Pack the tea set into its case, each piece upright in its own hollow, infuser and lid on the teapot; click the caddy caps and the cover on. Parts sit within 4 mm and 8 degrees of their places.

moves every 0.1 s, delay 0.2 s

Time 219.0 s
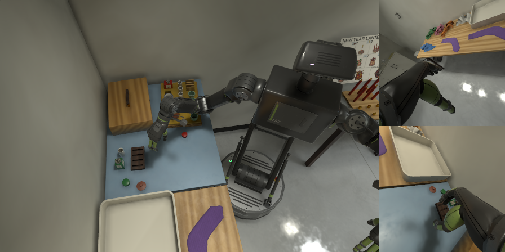C557 R458765397501600499433500426052t515515625i523582626m506582625r490541565l479539559e516763454 L643724284500600500566500575096t515512623i521394624m504394625r487393622l472396602e714717333

R441502509500515501500
R441505508500515501500
R443513508500514501500
R446522508500512501500
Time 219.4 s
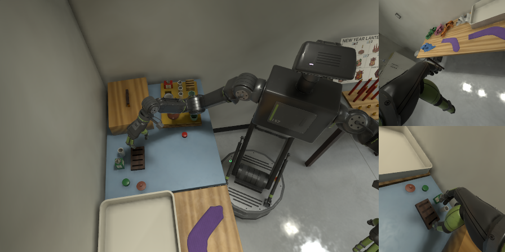C557 R432765400501600500418501442056t515511624i523582626m506582625r490541566l479539560e504756450 L643724284500600500566500575096t515512623i521394624m504394625r487393622l472396602e714717333

R455532507501508501500
R467538505501504502500
R480538503
R491533502
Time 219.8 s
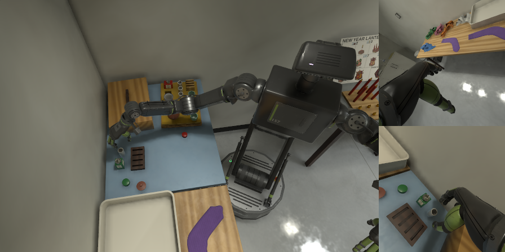C557 R409775403502600500410502457056t515511624i523582626m506582625r490541566l479539560e496748443 L643724284500600500566500575096t515512623i521394624m504394625r487393622l472396602e714717333

R497523501
R500514500
R501505499
hold
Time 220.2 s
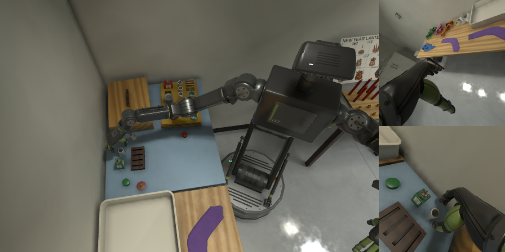C557 R403789404501600500409501458056t515511624i523582626m506582625r490541566l479539560e495747439 L643724284500600500566500575096t515512623i521394624m504394625r487393622l472396602e714717333

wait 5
R501498501
hold
hold
R501502500t500505500i500495500m500495500
R501506501
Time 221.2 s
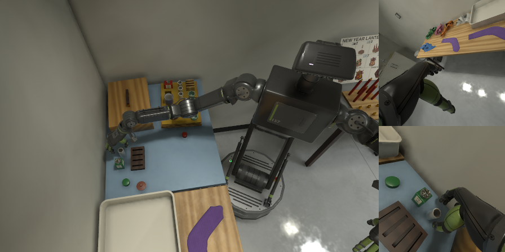C557 R403791404500600500409500458056t515511624i523582626m506582625r490541566l479539560e495748439 L643724284500600500566500575096t515512623i521394624m504394625r487393622l472396602e714717333

R502510501t500505500i500495500m500495500
R502511501499500500500t500504500i500495500m500495500
R501509501t500504500i500495500m500495500
R501505501t500504500i500494500m500495500
